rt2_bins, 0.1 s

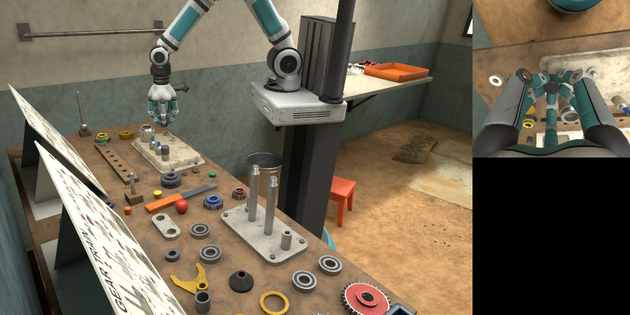R 531 -47 84, 0 0 -100, 63 78 0, 21, tips 0 -18 146, 18 -6 146, 11 15 146, -11 15 146, -16 -5 146. Base. Camera 588 1258 572, -24 -86 -45, -97 25 4

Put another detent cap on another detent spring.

0 128 140 131 128 127 162 246 128 128 128 128 128 128 128 128 128 128 128 128 128 128 128 128 128 128
